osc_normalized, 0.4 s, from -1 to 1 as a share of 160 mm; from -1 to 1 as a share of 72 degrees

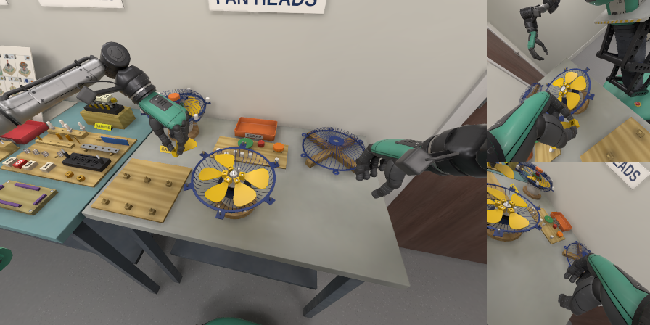R 427 -174 173, 0 0 -100, 90 43 0, 30, tips 15 24 125, 21 69 126, 4 70 126, -12 70 122, -27 72 109. L 448 279 166, -4 0 -100, 10 99 0, 2, tips 16 -34 124, 17 -57 125, 6 -45 63, -10 -43 56, -22 -42 51. Base. Head 13 42. Camera 110 19 512, 68 17 -72, 22 -97 -1

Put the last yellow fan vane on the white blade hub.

[0.000, 0.000, 0.000, 0.000, 0.000, 0.000, 0.37, 0.000, 0.000, 0.000, 0.000, 0.000, 0.000, 0.000, 0.000, 0.000, 0.000, 0.000, 0.000, 0.000, 0.000, 0.000, 0.043, -0.583, 0.069, -0.003, -0.023, -0.142, 1.00, 0.000, 0.000, 0.000, 0.000, 0.000, 0.000, 0.000, 0.000, 0.000, 0.000, 0.000, 0.000, 0.000, 0.000, 0.000, 0.000, 0.000, 0.000, 0.000, 0.000]
